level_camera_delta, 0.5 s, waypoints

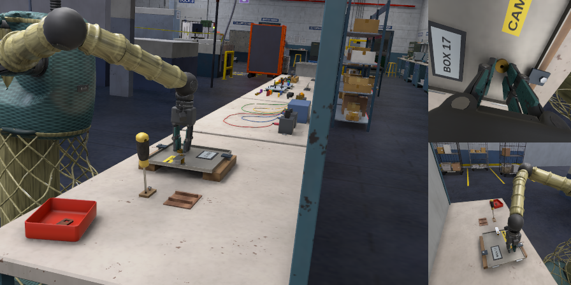R -90 412 1557, 0 100 0, -96 0 28, 25. Camera 466, 2 24 97, 100 -7 0

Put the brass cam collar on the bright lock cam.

R503481475500500500475
